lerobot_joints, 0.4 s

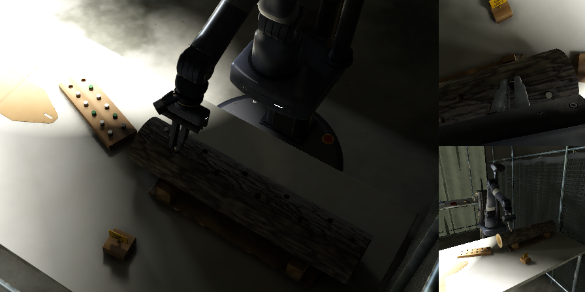R joints 0 26 83 0 51 0, 577 5 180, 35 0 -94, 1 -100 0, 11. Torso joints 429. Base. Camera 1346 561 1519, -50 -28 -82, -55 84 5
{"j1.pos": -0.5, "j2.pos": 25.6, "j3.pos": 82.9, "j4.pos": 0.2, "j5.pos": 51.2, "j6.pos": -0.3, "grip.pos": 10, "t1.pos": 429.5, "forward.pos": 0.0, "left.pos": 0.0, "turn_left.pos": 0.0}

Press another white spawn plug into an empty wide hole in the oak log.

{"j1.pos": -0.5, "j2.pos": 26.5, "j3.pos": 84.0, "j4.pos": 0.1, "j5.pos": 49.3, "j6.pos": -0.2, "grip.pos": 23, "t1.pos": 429.5, "forward.pos": 0.0, "left.pos": 0.0, "turn_left.pos": 0.0}
